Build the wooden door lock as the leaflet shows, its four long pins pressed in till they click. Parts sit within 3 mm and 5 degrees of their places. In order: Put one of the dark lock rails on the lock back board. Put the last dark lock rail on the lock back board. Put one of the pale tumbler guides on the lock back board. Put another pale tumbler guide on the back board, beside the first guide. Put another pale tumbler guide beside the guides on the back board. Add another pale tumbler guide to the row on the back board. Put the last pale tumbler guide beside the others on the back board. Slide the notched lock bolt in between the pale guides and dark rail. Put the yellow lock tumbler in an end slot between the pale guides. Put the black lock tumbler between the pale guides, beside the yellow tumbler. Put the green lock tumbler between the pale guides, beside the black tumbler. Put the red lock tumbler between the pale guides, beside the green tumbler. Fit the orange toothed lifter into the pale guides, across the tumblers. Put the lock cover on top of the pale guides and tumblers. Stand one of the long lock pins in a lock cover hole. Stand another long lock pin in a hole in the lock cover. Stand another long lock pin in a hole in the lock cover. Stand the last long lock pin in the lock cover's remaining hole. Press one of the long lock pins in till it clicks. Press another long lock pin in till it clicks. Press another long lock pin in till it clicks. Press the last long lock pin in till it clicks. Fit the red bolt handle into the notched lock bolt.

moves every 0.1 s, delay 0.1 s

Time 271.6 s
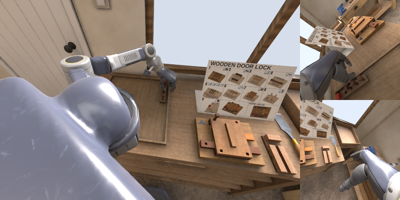C549 R639574257500600500581500559096t515488623i521606624m504606625r487607622l472604602e615565175 L528626383505600500403505523011t515471624i515434625m506456574r490460566l479461559e441566344 E554549

L496514502
L498508500500499500500
L499504499
hold
L500500499
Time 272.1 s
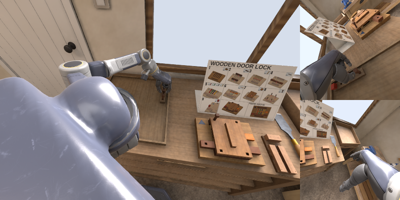C549 R639574257500600500581500559096t515488623i521606624m504606625r487607622l472604602e615565175 L524632385505600499401505515011t515472624i515434625m506456574r490460566l479461559e440569342 E554549

hold
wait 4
L500499498
hold
hold
hold
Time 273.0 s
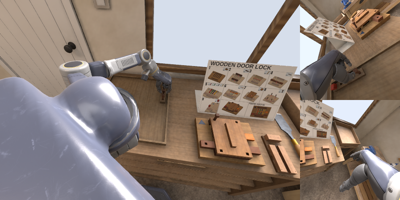C549 R639574257500600500581500559096t515488623i521606624m504606625r487607622l472604602e615565175 L525632385505600499401505515011t515471624i515434625m506456574r490460566l479461559e440569342 E554549

L500505498
L499510497
L499512498
L499510499
L500506499
